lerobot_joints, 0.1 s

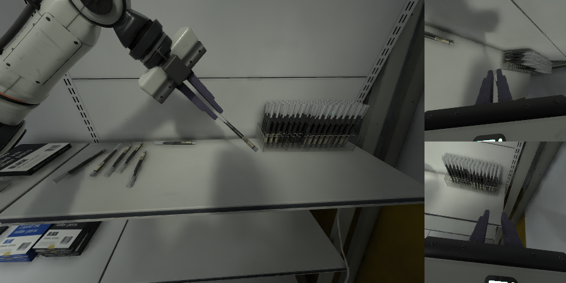R joints 111 83 -49 105 104 -101 11, 405 -405 1313, 70 23 -67, 31 -95 0, 30. L joints 104 45 -62 105 97 -83 104, 498 94 1247, 47 -49 -73, 43 -59 68, 9. Torso joints 374. Base. Head 13 31. Camera 158 21 1367, 84 20 -51, 23 -97 0
{"right_j1.pos": 110.7, "right_j2.pos": 83.3, "right_j3.pos": -48.6, "right_j4.pos": 105.0, "right_j5.pos": 103.9, "right_j6.pos": -101.1, "right_j7.pos": 11.4, "right_grip.pos": 23, "left_j1.pos": 104.2, "left_j2.pos": 44.5, "left_j3.pos": -61.5, "left_j4.pos": 104.7, "left_j5.pos": 96.9, "left_j6.pos": -83.0, "left_j7.pos": 104.0, "left_grip.pos": 7, "t1.pos": 374.4, "forward.pos": 0.0, "left.pos": 0.0, "turn_left.pos": 0.0, "pan.pos": 13.2, "tilt.pos": 31.0}

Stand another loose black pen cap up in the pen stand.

{"right_j1.pos": 110.6, "right_j2.pos": 83.5, "right_j3.pos": -48.6, "right_j4.pos": 105.1, "right_j5.pos": 103.9, "right_j6.pos": -101.0, "right_j7.pos": 11.3, "right_grip.pos": 23, "left_j1.pos": 106.8, "left_j2.pos": 37.9, "left_j3.pos": -63.5, "left_j4.pos": 105.1, "left_j5.pos": 88.4, "left_j6.pos": -78.8, "left_j7.pos": 95.5, "left_grip.pos": 0, "t1.pos": 374.7, "forward.pos": -0.1, "left.pos": -0.1, "turn_left.pos": 0.0, "pan.pos": 13.1, "tilt.pos": 31.0}
